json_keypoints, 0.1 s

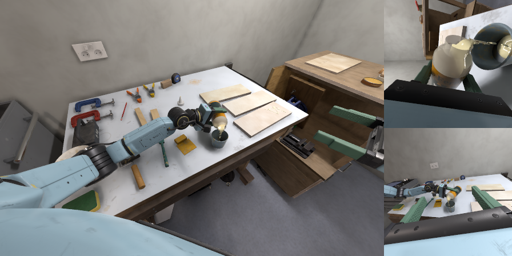R 410 -219 305, 51 86 -7, 86 -51 4, 110. L 583 37 111, 64 -68 -35, -18 31 -93, 64. Camera 98 23 527, 66 20 -72, 29 -96 0
{"right": {"points": [349.2, -321.7, 313.4, 354.6, -185.8, 302.5, 466.4, -252.0, 307.3]}, "left": {"points": [505.7, 119.2, 152.5, 575.4, 50.4, 71.4, 590.3, 24.3, 150.1]}}

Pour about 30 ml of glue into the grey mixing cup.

{"right": {"points": [348.9, -321.7, 313.4, 354.4, -185.8, 302.6, 466.1, -252.0, 307.4]}, "left": {"points": [505.4, 119.2, 152.9, 576.2, 48.8, 76.7, 589.1, 25.8, 146.0]}}
